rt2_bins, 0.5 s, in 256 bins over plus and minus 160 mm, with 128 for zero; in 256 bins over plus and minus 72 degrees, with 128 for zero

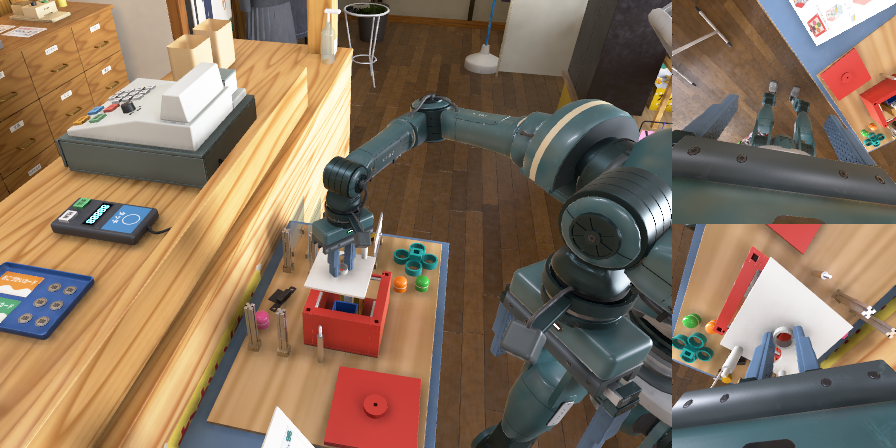R 387 -394 198, 1 -1 -100, 98 18 1, 25. L 406 94 448, 0 0 -100, 0 -100 0, 110. Base. Camera 717 275 876, -34 -72 -61, -91 42 1

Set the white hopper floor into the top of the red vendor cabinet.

0 114 122 102 128 128 130 255 128 128 128 128 128 128 0 128 128 128
